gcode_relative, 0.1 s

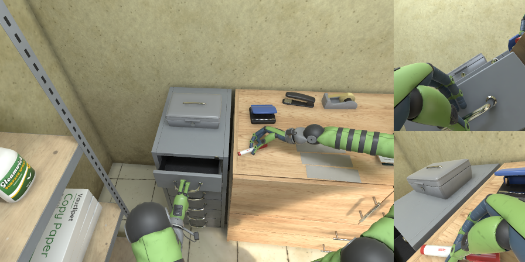R 571 -407 832, 25 71 -66, 94 -33 0, 6, tips 18 25 147, 16 55 141, 7 36 77. L 639 -88 738, 58 -58 -57, -41 41 -82, 41, tips 15 -12 147, 23 -68 144, 6 -68 144. Camera 163 159 1728, 54 -37 -75, -62 -78 -6

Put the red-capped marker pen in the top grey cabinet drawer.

T1 G91 G1 X0.0 Y0.0 Z0.0 A0.0 B0.0 C0.0 S0.0
T1 M100 (thumb) 0.2 2.0 0.0
T1 M100 (index) -0.2 -1.3 -0.3
T1 M100 (middle) -0.5 0.7 -1.4
T2 G91 G1 X0.0 Y0.0 Z0.0 A0.0 B0.0 C0.0 S33.5
T2 M100 (thumb) 0.1 -1.8 0.0
T2 M100 (index) 0.0 2.8 0.0
T2 M100 (middle) 0.0 2.3 0.0
